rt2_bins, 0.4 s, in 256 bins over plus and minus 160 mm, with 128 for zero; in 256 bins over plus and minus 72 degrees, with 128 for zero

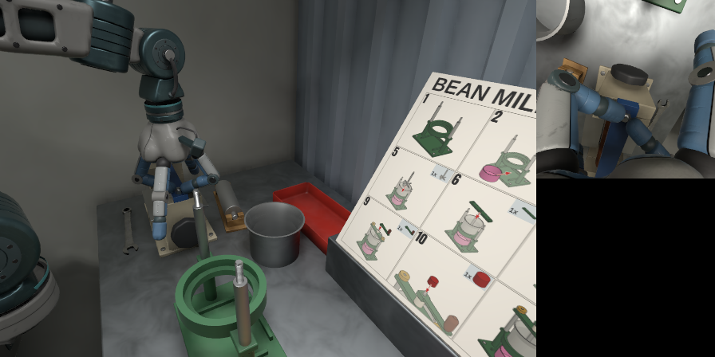R 482 -2 115, 0 0 -100, -83 56 0, 9, tips 0 -14 126, 112 0 148, 0 14 126, -112 0 148. Base. Camera 366 -527 431, 45 75 -48, 85 -52 -2

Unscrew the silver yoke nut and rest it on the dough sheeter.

0 129 128 128 128 128 44 229 128 127 129 135 128 122 128 129 129 121 128 122 128 128 128
